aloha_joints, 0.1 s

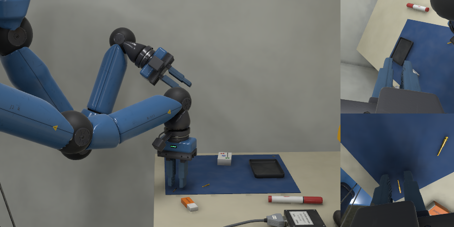R joints -48 53 46 0 -99 -27, 500 255 20, 0 0 -100, 97 -26 0, 22. L joints 41 21 135 47 -107 -81, 507 385 251, 82 -21 -54, -57 -35 -74, 16. Torso joints 618. Camera 656 -1156 626, -12 95 -28, 99 12 -1
[0.722, 0.368, 2.363, 0.816, -1.876, -1.419, 0.17, -0.842, 0.922, 0.805, -0.002, -1.728, -0.469, 0.23, 0.618]

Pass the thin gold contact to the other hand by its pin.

[0.722, 0.367, 2.362, 0.816, -1.876, -1.419, 0.17, -0.842, 0.924, 0.785, -0.002, -1.710, -0.469, 0.14, 0.618]
